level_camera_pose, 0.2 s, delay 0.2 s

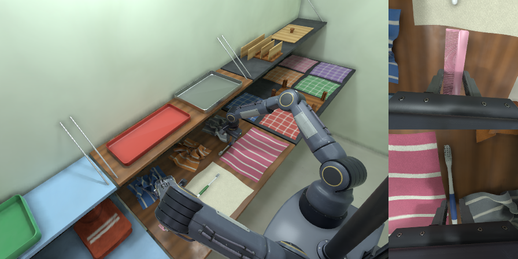R 127 979 912, -6 100 5, -72 -8 69, 24. L -179 940 452, 0 100 0, 72 0 -69, 39. Base. Camera 1013, -7 69 73, 100 10 0
R532745478494600505428492569024 L455735363500600500572500431039 B500500500

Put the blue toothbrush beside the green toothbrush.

R532747478495600505428493569021 L455735363500600500572500431036
